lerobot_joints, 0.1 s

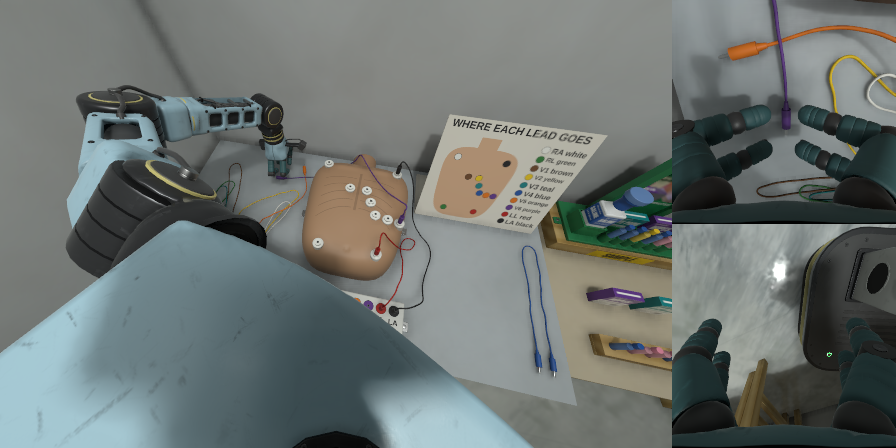R joints -43 7 0 59 -164 19 76, -52 -290 510, -5 0 -100, -5 100 0, 112, tips 19 -66 131, 19 66 131, -19 66 131, -19 -66 131. L joints 28 78 -53 81 84 -64 35, 395 522 826, 0 -2 -100, -82 -57 1, 20, tips 19 18 109, 19 -18 109, -19 -18 109, -19 18 109. Torso joints 758. Base. Head 40 62. Camera 100 43 1439, 36 30 -88, 64 -77 0
{"right_j1.pos": -43.4, "right_j2.pos": 6.9, "right_j3.pos": 0.0, "right_j4.pos": 58.9, "right_j5.pos": -163.7, "right_j6.pos": 18.7, "right_j7.pos": 75.8, "right_grip.pos": 100, "right_thumb_x.pos": 18.6, "right_thumb_y.pos": -66.0, "right_thumb_z.pos": 131.1, "right_index_x.pos": 18.6, "right_index_y.pos": 65.9, "right_index_z.pos": 131.1, "right_middle_x.pos": -18.6, "right_middle_y.pos": 65.8, "right_middle_z.pos": 131.2, "right_ring_x.pos": -18.6, "right_ring_y.pos": -65.9, "right_ring_z.pos": 131.1, "left_j1.pos": 27.6, "left_j2.pos": 77.8, "left_j3.pos": -52.9, "left_j4.pos": 80.6, "left_j5.pos": 83.7, "left_j6.pos": -64.2, "left_j7.pos": 34.8, "left_grip.pos": 18, "left_thumb_x.pos": 18.6, "left_thumb_y.pos": 18.4, "left_thumb_z.pos": 108.6, "left_index_x.pos": 18.6, "left_index_y.pos": -17.9, "left_index_z.pos": 108.7, "left_middle_x.pos": -18.6, "left_middle_y.pos": -18.1, "left_middle_z.pos": 108.9, "left_ring_x.pos": -18.6, "left_ring_y.pos": 17.8, "left_ring_z.pos": 108.7, "t1.pos": 757.9, "forward.pos": 0.0, "left.pos": 0.0, "turn_left.pos": 0.0, "pan.pos": 40.1, "tilt.pos": 62.0}

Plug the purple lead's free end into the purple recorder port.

{"right_j1.pos": -43.6, "right_j2.pos": 6.8, "right_j3.pos": 0.1, "right_j4.pos": 59.2, "right_j5.pos": -163.8, "right_j6.pos": 18.8, "right_j7.pos": 75.8, "right_grip.pos": 100, "right_thumb_x.pos": 18.6, "right_thumb_y.pos": -65.8, "right_thumb_z.pos": 131.2, "right_index_x.pos": 18.6, "right_index_y.pos": 65.7, "right_index_z.pos": 131.2, "right_middle_x.pos": -18.6, "right_middle_y.pos": 65.7, "right_middle_z.pos": 131.2, "right_ring_x.pos": -18.6, "right_ring_y.pos": -65.7, "right_ring_z.pos": 131.2, "left_j1.pos": 29.5, "left_j2.pos": 76.0, "left_j3.pos": -57.1, "left_j4.pos": 78.4, "left_j5.pos": 83.3, "left_j6.pos": -61.3, "left_j7.pos": 34.9, "left_grip.pos": 18, "left_thumb_x.pos": 18.6, "left_thumb_y.pos": 19.2, "left_thumb_z.pos": 108.6, "left_index_x.pos": 18.6, "left_index_y.pos": -18.4, "left_index_z.pos": 108.4, "left_middle_x.pos": -18.6, "left_middle_y.pos": -18.0, "left_middle_z.pos": 108.8, "left_ring_x.pos": -18.6, "left_ring_y.pos": 17.9, "left_ring_z.pos": 108.6, "t1.pos": 757.4, "forward.pos": 0.0, "left.pos": 0.2, "turn_left.pos": 0.0, "pan.pos": 40.0, "tilt.pos": 62.0}
